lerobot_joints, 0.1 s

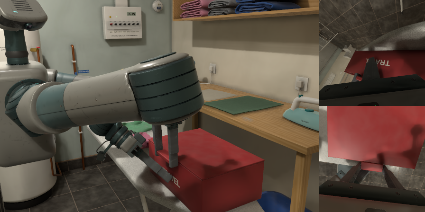R joints 125 66 -114 139 -78 84 69, 409 -318 1005, 5 0 -100, 1 -100 0, 80. L joints 83 -17 -99 116 -151 88 -57, 409 -325 940, 57 -54 -62, 36 84 -40, 0. Torso joints 665. Base. Camera 37 -1008 1369, 44 86 -25, 89 -46 -2
{"right_j1.pos": 124.8, "right_j2.pos": 65.8, "right_j3.pos": -113.9, "right_j4.pos": 138.8, "right_j5.pos": -77.8, "right_j6.pos": 84.4, "right_j7.pos": 69.4, "right_grip.pos": 62, "left_j1.pos": 83.1, "left_j2.pos": -17.0, "left_j3.pos": -98.8, "left_j4.pos": 115.7, "left_j5.pos": -150.7, "left_j6.pos": 88.0, "left_j7.pos": -56.8, "left_grip.pos": 0, "t1.pos": 664.8, "forward.pos": 0.0, "left.pos": 0.0, "turn_left.pos": 0.0}

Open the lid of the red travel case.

{"right_j1.pos": 124.9, "right_j2.pos": 65.9, "right_j3.pos": -114.0, "right_j4.pos": 138.9, "right_j5.pos": -76.9, "right_j6.pos": 84.7, "right_j7.pos": 69.5, "right_grip.pos": 55, "left_j1.pos": 83.2, "left_j2.pos": -16.7, "left_j3.pos": -99.1, "left_j4.pos": 114.9, "left_j5.pos": -151.2, "left_j6.pos": 88.1, "left_j7.pos": -56.9, "left_grip.pos": 0, "t1.pos": 664.9, "forward.pos": 0.0, "left.pos": 0.0, "turn_left.pos": 0.0}
